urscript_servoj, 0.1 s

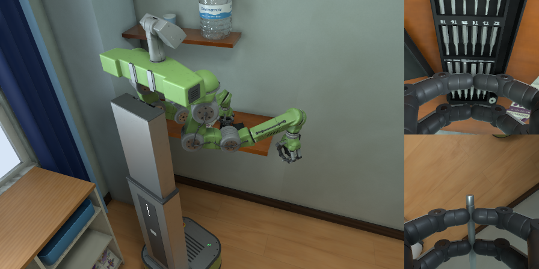R joints 44 -21 88 47 118 151 3, 370 -480 1082, 0 0 -100, 33 94 0, 1, tips 18 -9 129, 18 8 130, -18 9 129, -18 -8 130. L joints -19 12 33 53 133 101 109, 615 87 937, 29 18 -94, -53 85 0, 0, tips 18 8 131, 18 -6 131, -18 -6 130, -18 6 130. Torso joints 846. Base. Camera -700 -900 2093, 58 54 -61, 65 -76 -4
servoj([0.7743, -0.3697, 1.5394, 0.8232, 2.0510, 2.6334, 0.0456]) # right
rq_move(253) # right
set_thumb([0.018, -0.009, 0.129]) # right
set_index([0.018, 0.008, 0.130]) # right
set_middle([-0.018, 0.009, 0.129]) # right
set_ring([-0.018, -0.008, 0.130]) # right
servoj([-0.3237, 0.2024, 0.5692, 0.9238, 2.3277, 1.7672, 1.9051]) # left
rq_move(255) # left
set_thumb([0.018, 0.008, 0.131]) # left
set_index([0.018, -0.006, 0.131]) # left
set_middle([-0.018, -0.006, 0.130]) # left
set_ring([-0.018, 0.006, 0.130]) # left
set_torso([0.846])
set_base([0.000, 0.000, 0.0000])

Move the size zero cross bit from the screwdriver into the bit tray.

rq_move(255) # right
set_thumb([0.018, 0.000, 0.124]) # right
set_index([0.018, -0.009, 0.118]) # right
set_middle([-0.018, -0.009, 0.118]) # right
set_ring([-0.018, 0.011, 0.116]) # right
servoj([-0.3275, 0.1995, 0.5722, 0.9253, 2.3227, 1.7730, 1.9032]) # left
set_thumb([0.018, 0.006, 0.129]) # left
set_index([0.018, -0.004, 0.130]) # left
set_middle([-0.018, -0.005, 0.130]) # left
set_ring([-0.018, 0.004, 0.130]) # left
set_base([0.000, 0.000, -0.0004])
